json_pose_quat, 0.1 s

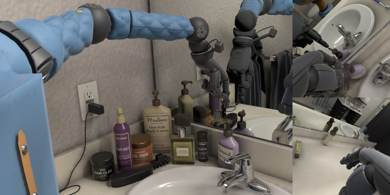R 426 69 437, 0 0 -100, 100 0 0, 96, tips 17 -13 122, 29 106 124, 6 107 125, -18 107 121. L 412 713 235, -24 -19 -95, -74 -60 31, 0, tips 35 -77 95, 29 -107 123, 6 -41 64, -13 -38 60. Camera 245 -211 531, -3 96 -28, 100 1 -8
{"right": {"position": [0.426, 0.069, 0.437], "rotation": [0.000, -0.707, -0.707, 0.001], "gripper": 0.096, "thumb": [0.017, -0.013, 0.122], "index": [0.029, 0.106, 0.124], "middle": [0.006, 0.107, 0.125], "ring": [-0.018, 0.107, 0.121]}, "left": {"position": [0.412, 0.713, 0.235], "rotation": [0.139, 0.892, -0.424, -0.068], "gripper": 0.000, "thumb": [0.035, -0.077, 0.095], "index": [0.029, -0.107, 0.123], "middle": [0.006, -0.041, 0.064], "ring": [-0.013, -0.038, 0.060]}}

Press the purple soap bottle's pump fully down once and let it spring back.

{"right": {"position": [0.427, 0.069, 0.436]}, "left": {"position": [0.413, 0.713, 0.234], "rotation": [0.140, 0.892, -0.424, -0.068], "thumb": [0.035, -0.078, 0.095], "index": [0.030, -0.111, 0.121], "middle": [0.006, -0.041, 0.065], "ring": [-0.013, -0.038, 0.059]}}
